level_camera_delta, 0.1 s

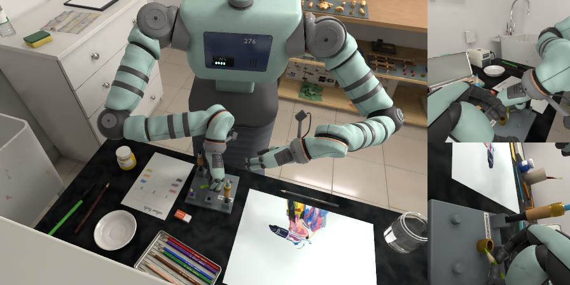R -14 682 420, -37 92 -11, 28 0 -96, 0, tips 15 30 90, 15 47 92, 5 37 58. L 113 573 444, -45 71 54, 77 0 64, 34, tips 13 -16 104, 20 -62 106, 6 -63 105. Base. Camera 1457, 0 75 66, 100 0 0

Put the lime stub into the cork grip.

R502488501500500500500t500502499i500498499m500500500 L500500500500500500501t500500500i500500500m500500500
